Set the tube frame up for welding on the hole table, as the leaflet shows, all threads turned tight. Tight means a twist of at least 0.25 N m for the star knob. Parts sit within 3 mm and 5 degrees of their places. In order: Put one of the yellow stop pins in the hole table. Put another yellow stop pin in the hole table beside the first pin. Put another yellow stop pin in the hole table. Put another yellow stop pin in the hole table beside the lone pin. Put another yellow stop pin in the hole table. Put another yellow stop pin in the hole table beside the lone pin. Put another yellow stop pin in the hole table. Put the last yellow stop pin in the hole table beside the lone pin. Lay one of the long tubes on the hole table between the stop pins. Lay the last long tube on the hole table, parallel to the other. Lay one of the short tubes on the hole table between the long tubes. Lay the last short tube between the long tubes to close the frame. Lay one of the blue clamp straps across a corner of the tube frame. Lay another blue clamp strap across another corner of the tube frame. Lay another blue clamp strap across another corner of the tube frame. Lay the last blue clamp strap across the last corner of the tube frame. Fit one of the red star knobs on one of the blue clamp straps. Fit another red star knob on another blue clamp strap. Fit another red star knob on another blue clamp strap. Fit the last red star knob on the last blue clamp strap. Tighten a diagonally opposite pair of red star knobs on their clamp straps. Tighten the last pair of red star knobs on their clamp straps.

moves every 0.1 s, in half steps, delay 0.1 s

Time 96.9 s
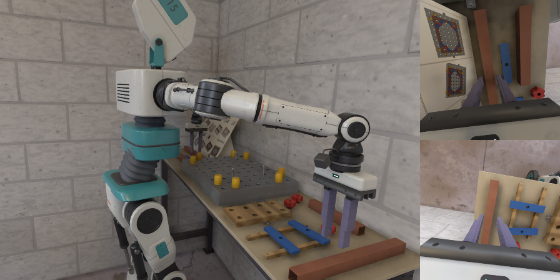C511 R577586392500600500460500592039e503507404 L481598648500600499409500458040e410506654

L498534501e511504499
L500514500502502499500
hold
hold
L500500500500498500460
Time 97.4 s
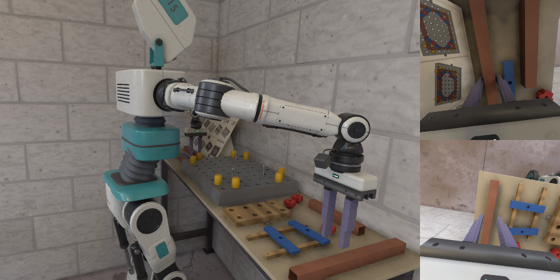C511 R577586392500600500460500592039e503507404 L481605649501600500409501459040e412507654

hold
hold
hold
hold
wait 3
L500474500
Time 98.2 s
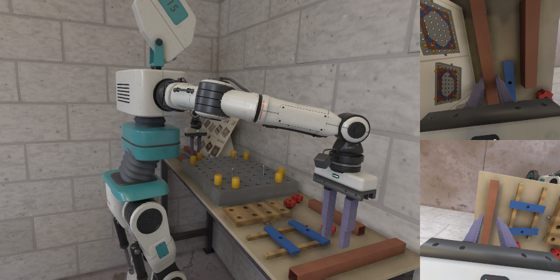C511 R577586392500600500460500592039e503507404 L481605649500600500409500458030e412507654

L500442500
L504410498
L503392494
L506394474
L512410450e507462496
